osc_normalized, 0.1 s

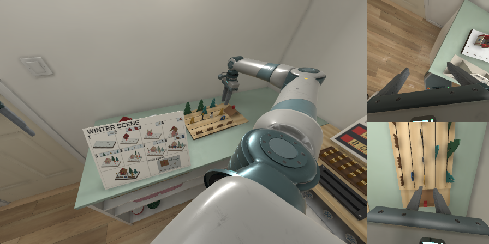R 393 -800 122, 0 1 -100, 82 -57 0, 36. L 684 160 308, 0 0 -100, 9 -100 -1, 128. Base. Head -47 44. Camera 111 -63 633, 49 -52 -70, -73 -68 0

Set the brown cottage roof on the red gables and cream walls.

[-0.064, -0.100, -0.033, 0.001, -0.002, 0.060, 0.44, 0.000, 0.000, 0.000, 0.000, 0.000, 0.000, -1.00, 0.000, 0.000, 0.000, 0.000, 0.000]
